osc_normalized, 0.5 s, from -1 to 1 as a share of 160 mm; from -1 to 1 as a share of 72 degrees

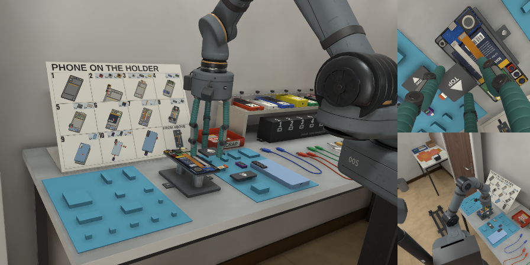R 334 -330 89, -1 0 -100, 96 26 -1, 59. Base. Camera 647 439 390, -34 -89 -30, -94 32 10

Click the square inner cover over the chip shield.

[0.354, -0.274, 0.000, -0.001, -0.002, -0.001, 0.12, 0.000, 0.000, 0.000]
